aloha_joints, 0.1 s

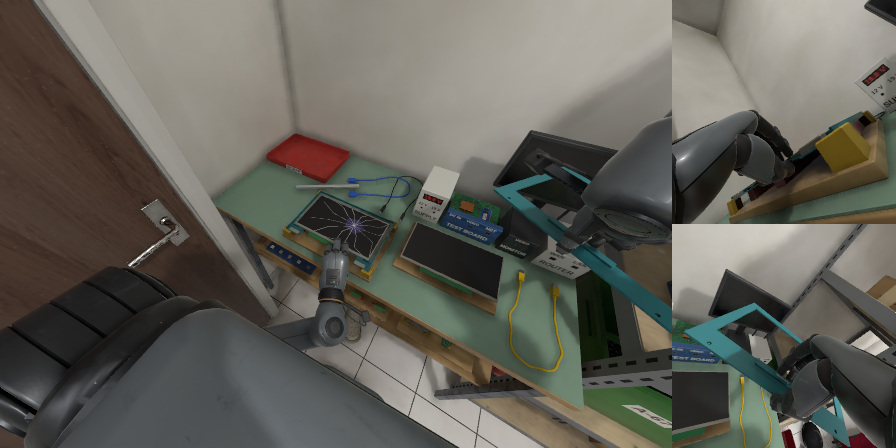R joints 113 84 -91 129 -108 97 -75, 463 -211 316, 13 -12 -99, 74 -65 17, 27, tips 17 26 123, 26 69 125, 6 70 124, -14 43 57. L joints -15 31 -47 102 -94 -73 117, 438 180 43, 80 32 -50, -46 -22 -86, 6, tips 16 -38 124, 25 -60 125, 6 -61 125, -13 -40 67. Torso joints 706. Base. Camera 117 34 605, 56 28 -78, 46 -89 0
[-0.270, 0.549, -0.823, 1.783, -1.649, -1.274, 2.034, 0.06, 0.016, -0.038, 0.124, 0.025, -0.060, 0.125, 0.006, -0.061, 0.125, -0.013, -0.040, 0.067, 1.975, 1.471, -1.592, 2.255, -1.880, 1.700, -1.316, 0.28, 0.017, 0.026, 0.123, 0.026, 0.069, 0.125, 0.006, 0.070, 0.124, -0.014, 0.043, 0.057, 0.706, 0.000, 0.000, 0.000]

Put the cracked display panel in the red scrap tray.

[-0.269, 0.549, -0.822, 1.782, -1.648, -1.273, 2.035, 0.00, 0.017, -0.044, 0.121, 0.024, -0.051, 0.123, 0.006, -0.053, 0.122, -0.013, -0.040, 0.064, 1.975, 1.470, -1.592, 2.255, -1.881, 1.701, -1.315, 0.12, 0.019, 0.043, 0.118, 0.025, 0.059, 0.123, 0.006, 0.060, 0.121, -0.013, 0.043, 0.057, 0.706, 0.000, 0.000, 0.000]
